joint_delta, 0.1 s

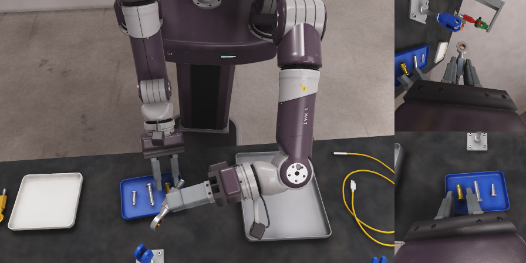R joints -17 3 72 81 10 -18 165, 508 -68 31, 66 14 -74, 32 -94 10, 30. L joints -1 37 58 34 -88 -70 -28, 605 -30 157, 27 -95 -18, 22 -12 97, 21. Torso joints 691. Camera 817 25 690, -57 -4 -82, -6 100 0

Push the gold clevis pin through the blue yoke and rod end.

R500509503492496496504500 L500500500500501499500490
